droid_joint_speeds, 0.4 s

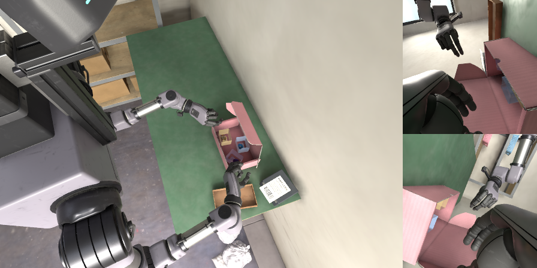R joints -12 10 110 81 -53 -150, 469 -139 174, 93 26 -26, -26 96 7, 31, tips 15 24 124, 23 70 125, 5 70 125, -11 40 66, -27 38 59. L joints -9 7 107 74 -49 -135, 493 142 160, 90 -17 -40, 10 98 -20, 32, tips 15 -23 124, 23 -70 125, 5 -70 125, -11 -40 66, -27 -37 59. Torso joints 634. Base. Camera 224 -317 1057, 16 41 -90, 90 -43 -3

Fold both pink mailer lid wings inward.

[0.00, 0.04, 0.00, 0.03, 0.01, 0.01, 0.67, 0.000, 0.000, 0.000, 0.000, 0.000, 0.000, 0.000, 0.000, 0.000, 0.000, 0.000, 0.000, 0.000, 0.000, 0.000, 0.00, -0.04, 0.00, -0.02, -0.01, -0.01, 0.67, 0.000, 0.000, 0.000, 0.000, 0.000, 0.000, 0.000, 0.000, 0.000, 0.000, 0.000, 0.000, 0.000, 0.000, 0.000, 0.000, 0.020, 0.193, -0.278]
